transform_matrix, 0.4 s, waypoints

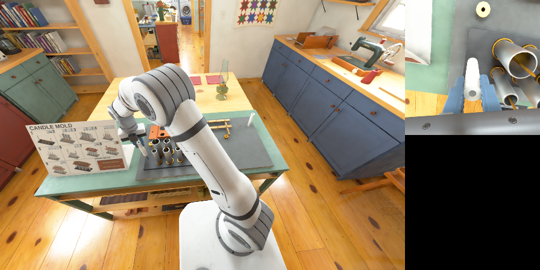R 467 412 169, 0 0 -100, 23 -97 0, 20. Base. Head -7 49. Camera 1 141 739, 65 -8 -75, -12 -99 0
matrix: 0.972 0.234 0.004 0.467 0.234 -0.972 0.002 0.412 0.005 -0.001 -1.000 0.169; gripper: 0.020
base: 0.000 0.000 0.000
head: -0.122 0.855

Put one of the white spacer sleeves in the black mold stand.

matrix: 0.968 0.251 0.005 0.468 0.251 -0.968 -0.001 0.412 0.005 0.002 -1.000 0.129; gripper: 0.011
head: -0.120 0.855
